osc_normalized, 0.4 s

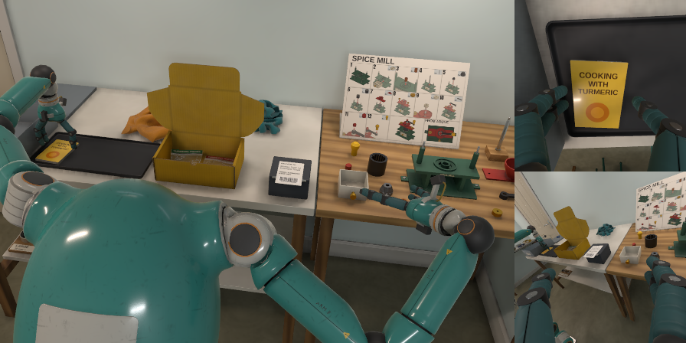R 282 -542 1026, 80 55 -26, 49 -83 -27, 126, tips 0 -75 146, 12 74 147, -12 74 147. L 619 489 840, 0 0 -100, -11 -99 0, 93, tips 0 56 146, 12 -55 147, -12 -55 147. Base. Camera -647 -346 1702, 81 11 -57, 15 -99 3

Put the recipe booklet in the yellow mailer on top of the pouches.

[0.000, 0.000, 0.000, 0.000, 0.000, 0.000, -1.00, 0.000, 0.000, 0.000, 0.000, 0.000, 0.000, 0.000, 0.000, 0.000, 0.002, 0.005, -0.127, 0.000, 0.000, 0.000, -0.49, 0.000, 0.000, 0.000, 0.000, 0.000, 0.000, 0.000, 0.000, 0.000, 0.000, 0.000, 0.000]
